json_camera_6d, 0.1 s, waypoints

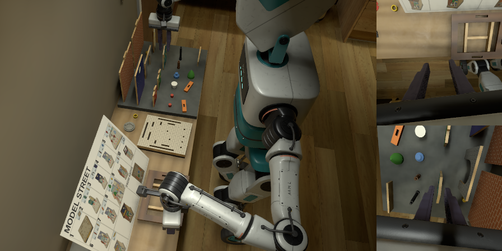R -109 -361 1581, -5 58 82, -99 -15 4, 23. L -53 302 1069, -6 57 82, 3 -82 58, 45. Base. Camera 1207, 6 -57 -82
{"right": {"position": [-0.109, -0.361, 1.581], "rotation": [-0.145, 0.804, -0.576, -0.988, -0.149, 0.040], "gripper": 0.023}, "left": {"position": [-0.053, 0.302, 1.069], "rotation": [-0.998, -0.059, -0.034, 0.028, -0.816, 0.577], "gripper": 0.045}, "base": [0.000, 0.000, 0.000]}

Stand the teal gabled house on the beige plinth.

{"right": {"position": [-0.110, -0.356, 1.587], "rotation": [-0.152, 0.804, -0.575, -0.986, -0.160, 0.037], "gripper": 0.023}, "left": {"position": [-0.053, 0.302, 1.068], "rotation": [-0.998, -0.053, -0.035, 0.024, -0.818, 0.575], "gripper": 0.045}, "base": [0.000, 0.000, 0.000]}
